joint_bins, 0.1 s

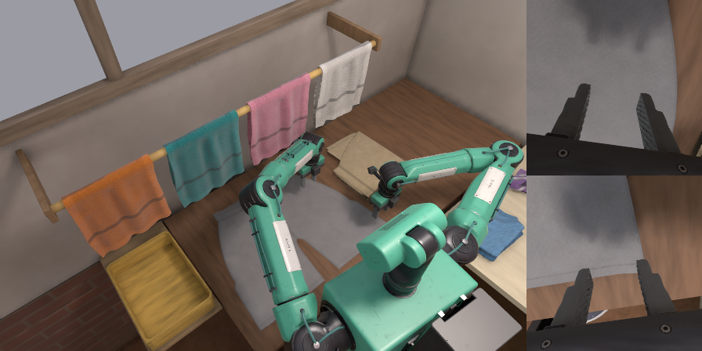R joints 106 72 -102 143 -84 89 -116, 355 -288 93, 0 0 -100, 11 -99 0, 44. L joints 111 -10 -119 64 125 -73 69, 617 -149 94, -1 1 -100, 10 -99 -1, 47. Torso joints 465. Base. Camera -135 458 1258, 57 -31 -76, -52 -86 -4

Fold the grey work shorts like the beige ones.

125 128 126 129 124 126 129 102 123 126 127 120 126 127 123 108 128 128 128 128
